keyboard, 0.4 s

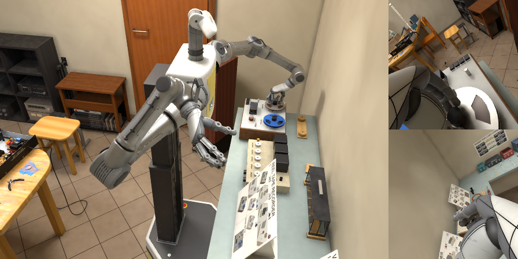R 93 635 749, 88 39 -27, -36 16 -92, 104, tips 9 -10 133, 25 112 135, 7 113 135, -11 113 131. L 507 1158 1793, 0 100 0, 99 0 -12, 34, tips 14 -26 134, 26 -76 136, 7 -76 135, -11 -43 71. Base. Camera 1305, -1 61 79, 100 1 0

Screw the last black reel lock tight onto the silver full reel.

L> d1 f1 q45 x1
